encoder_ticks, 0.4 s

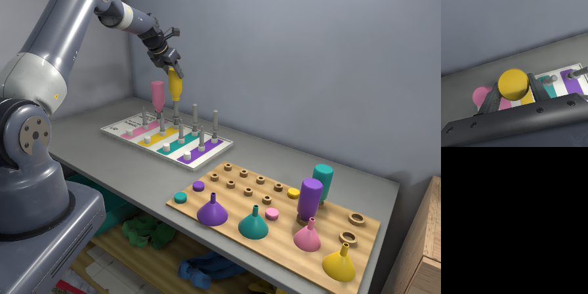R joints 1 59 46 -20 44 -145, 794 -60 1008, 53 -24 -81, -42 -91 0, 51. Torso joints 535. Base. Camera -334 -432 1326, 87 14 -47, 18 -98 4
2055,2718,2568,1821,2545,393,51,535,0,0,2048

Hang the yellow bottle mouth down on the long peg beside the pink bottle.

2053,2766,2598,1779,2474,443,49,535,0,0,2048
